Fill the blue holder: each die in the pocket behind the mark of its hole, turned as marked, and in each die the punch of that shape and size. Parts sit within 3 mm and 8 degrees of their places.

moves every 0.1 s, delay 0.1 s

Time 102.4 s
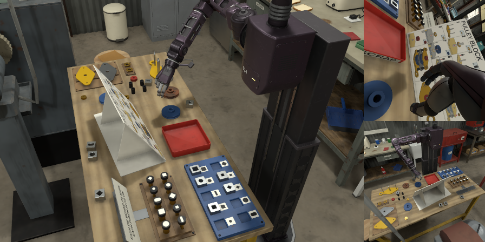C541 R478722562476597510459499409046t513510604i520568606m506568605r491534556l482533549e534635613

R493500515500521498500e507502502
R494500516499521499500e505500501
R494500515499521499500e503499501
R494500515499521499500e502498501
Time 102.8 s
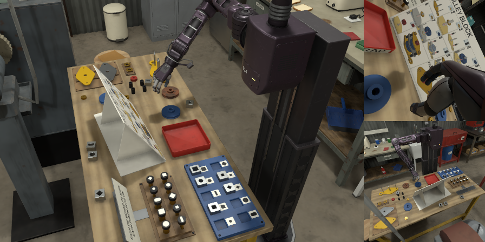C541 R476722569482597515435500424046t513510604i520568606m506568605r491534556l482533549e537636614

R495500511499516499500
hold
R499499501500503500500
hold
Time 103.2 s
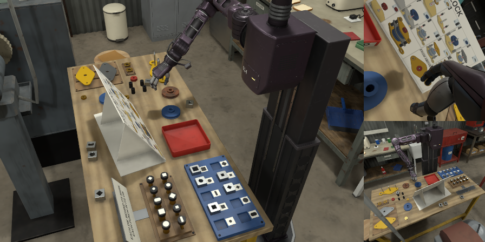C541 R474722574487598517420499439046t513510604i520568606m506568605r491534556l482533549e537636614

hold
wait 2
R500500498
hold
hold
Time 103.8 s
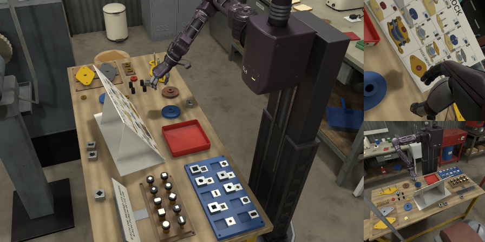C541 R474722574487598517420500440046t513510604i520568606m506568605r491534556l482533549e537636614

R499500499500501500500
R497500505500508499500
R495501511499515499500e497498500
R494501514498520499500e496496500
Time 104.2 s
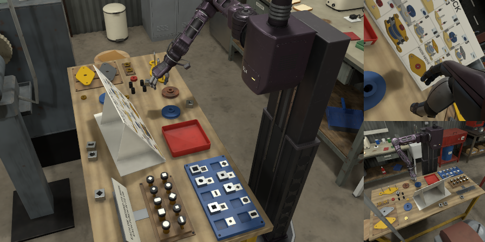C541 R473722575489598518416500445046t513510604i520568606m506568605r491534556l482533549e537636614

R494501515498521500500e495497499
R494500515499521500500e495499499
R494501515499521500500
R494501515499521499500
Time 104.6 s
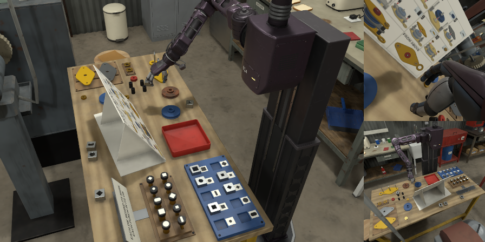C541 R471722581494598517404499471046t513510604i520568606m506568605r491534556l482533549e535635613

R494501515498520499500
R494501514498520500500
R494502514498521500500
R494502515499521500500
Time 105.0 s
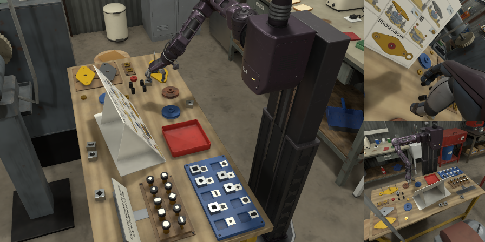C541 R469723587500599515400500499046t513510604i520568606m506568605r491534556l482533549e533636613

R494502515499521501500
R494503515499521501500
R494503515498521501500
R494504515498520500500
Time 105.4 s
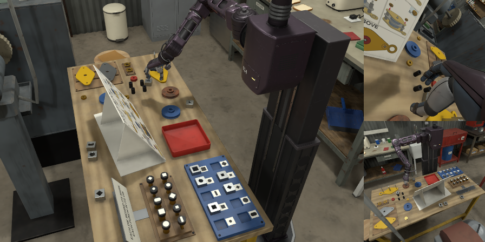C541 R466724594503599513404500528046t513510604i520568606m506568605r491534556l482533549e530636612

R494504514499520501500
R495504515499521501500
R495505515499521501500
R495505515499521501500
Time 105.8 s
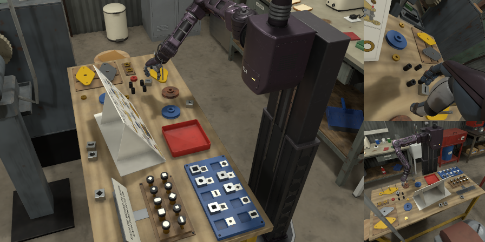C541 R464726600505599509416500554046t513510604i520568606m506568605r491534556l482533549e526637610

R494506515499521501500
R494505515499520501500
R495505516499520502500
R495505516499521502500
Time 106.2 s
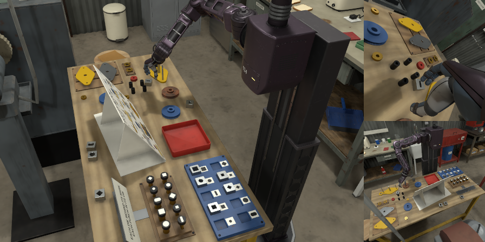C541 R462728605506600506431500573046t513510604i520568606m506568605r491534556l482533549e521638607

R495506516499521502500
R494506516499520501500
R494506517500520501500
R494506518500521502500
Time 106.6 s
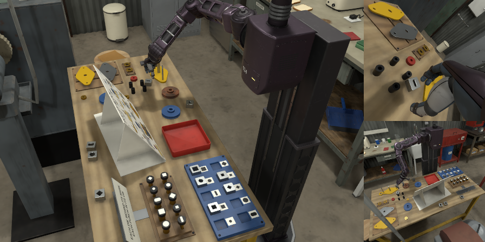C541 R459731613505600502458500591046t513510604i520568606m506568605r491534556l482533549e516640605

R494507517500521502500
R494509517500521502500
R494510516500520502500
R495512515500519502500
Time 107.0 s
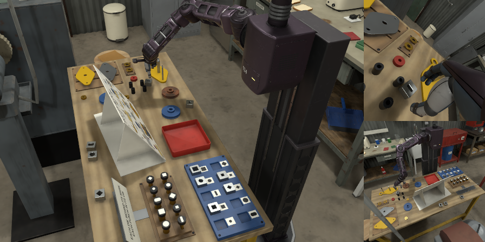C541 R457735620503600500485500599046t513510604i520568606m506568605r491534556l482533549e510643600

R496513513501517502500
R497512509501514501500
R499511505501511501500
R500511503
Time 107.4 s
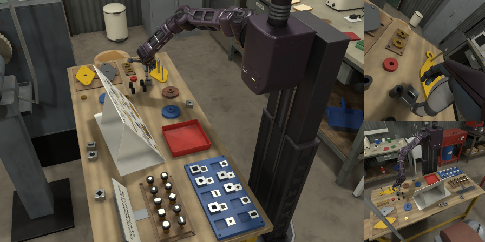C541 R455740625501600500505500600046t513510604i520568606m506568605r491534556l482533549e504650594

R500510501500502501500
R501507500
hold
hold
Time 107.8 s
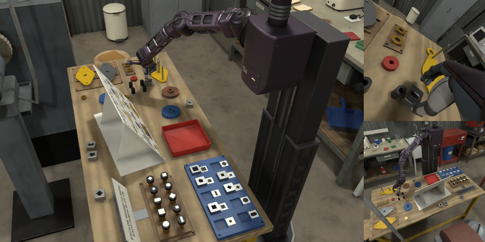C541 R455744626500600500511500599046t513510604i520568606m506568605r491534556l482533549e502654590

hold
hold
hold
R501498500
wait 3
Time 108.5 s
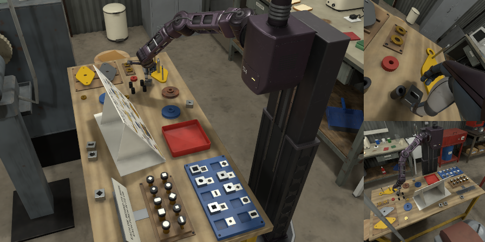C541 R455744626500600500511500599046t513510604i520568606m506568605r491534556l482533549e502654590

R502506499500503500500
R503514500500505500500
R502517500500504500500
R501514499500502500500
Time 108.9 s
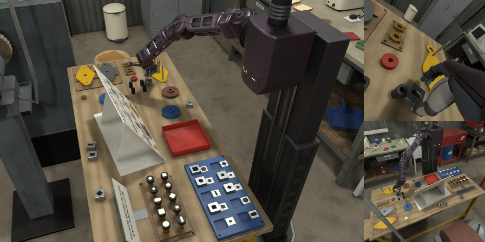C541 R455747626500600500515500599046t513510604i520568606m506568605r491534556l482533549e501657588

R501508499
hold
hold
hold
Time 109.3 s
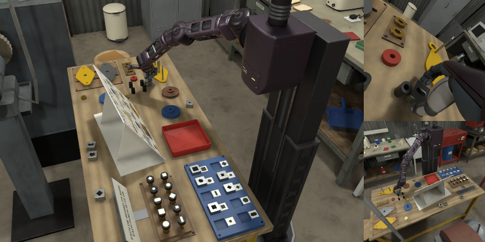C541 R455751626500600500516500599046t513510604i520568606m506568605r491534556l482533549e501663584

Rt500505500i500495500m500495500l501499501
hold
Ri500495500
Rt500499500i500495500m500495500
Rt500499500i500494500m500495500
